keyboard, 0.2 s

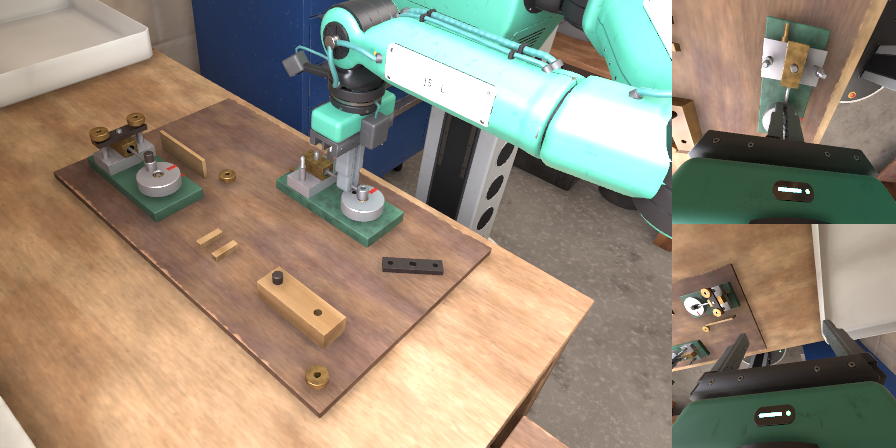R -411 234 842, 0 100 0, -68 0 73, 110. L 40 451 595, -1 100 0, 68 0 74, 4. Camera 518, 3 67 74, 100 -5 0

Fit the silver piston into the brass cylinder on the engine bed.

L> a4 w3 x4
